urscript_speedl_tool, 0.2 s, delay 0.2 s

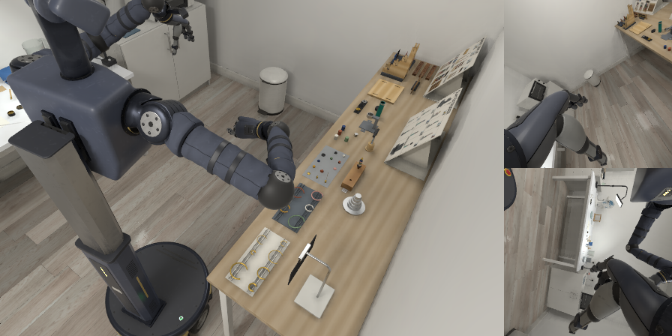R -8 823 931, -4 58 81, -100 -3 -3, 72, tips 15 -12 123, 15 105 124, 6 44 75, -10 40 67, -21 39 60. L -248 622 1187, 0 100 0, -43 0 -90, 96, tips 15 12 123, 21 -106 124, 4 -106 125, -13 -107 122, -28 -104 102. Base. Camera 1945, 2 74 67, 100 -3 0

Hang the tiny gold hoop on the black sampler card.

speedl(in_tool([0.375, 0.044, -0.036, -0.26, 0.74, -0.60]), a=5) # right
rq_move(65) # right
set_thumb([0.000, 0.000, 0.000]) # right
set_index([0.000, 0.000, 0.000]) # right
set_middle([0.000, 0.000, 0.000]) # right
set_ring([0.000, 0.000, 0.000]) # right
set_little([0.000, 0.000, 0.000]) # right
speedl(in_tool([0.000, 0.000, 0.000, 0.00, 0.00, 0.00]), a=5) # left
rq_move(0) # left
set_thumb([0.000, 0.000, 0.000]) # left
set_index([0.000, 0.000, 0.000]) # left
set_middle([0.000, 0.000, 0.000]) # left
set_ring([0.000, 0.000, 0.000]) # left
set_little([0.000, 0.000, 0.000]) # left
set_base([0.000, 0.000, 0.00])
